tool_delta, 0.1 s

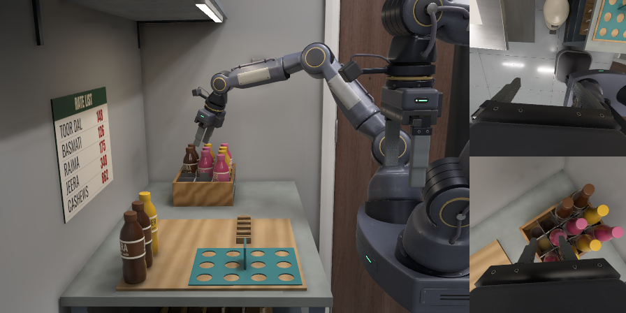R -120 297 1523, -36 91 21, 50 0 87, 45. L 250 174 656, 0 100 0, 5 0 100, 110. Base. Camera 510, 0 23 97, 100 2 0

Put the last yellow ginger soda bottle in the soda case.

R486446490504500492500 L500500500500500500500
